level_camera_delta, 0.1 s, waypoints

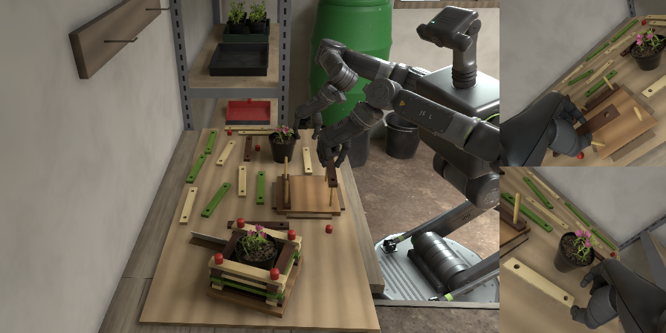R 175 639 1200, 1 100 0, -100 1 5, 21, tips 15 21 124, 15 72 125, 6 43 74, -10 40 66, -21 39 60. L 200 557 896, 1 100 0, 99 -1 -10, 7, tips 15 -32 124, 15 -64 126, 7 -45 63, -10 -43 56, -22 -42 51. Base. Camera 709, -1 53 85, 100 2 0

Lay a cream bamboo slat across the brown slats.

R501500500500500500501t500500500i500500500m500500500r500500500l501500500 L505494526500497500493t502485494i503517494m500500500r500500500l501501501 B499499500
